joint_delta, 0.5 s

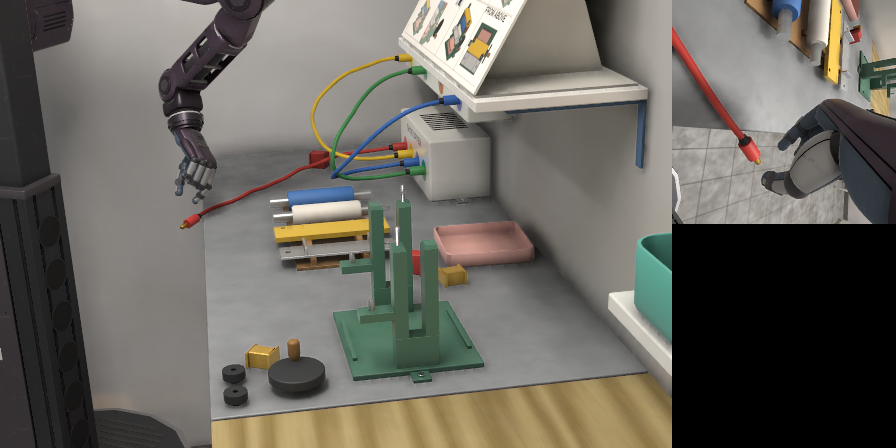R joints 10 87 -87 136 38 -78 162, 46 -332 871, -37 30 -88, -22 -95 -22, 16, tips 13 19 105, 13 59 105, 5 37 62, -8 34 56, -18 33 50. Torso joints 776. Base. Camera -1517 -1297 1447, 86 37 -34, 38 -92 -5

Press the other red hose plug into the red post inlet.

R498423509393558501538501t500500500i499500500m500500500r500500500l500500500 B500500500
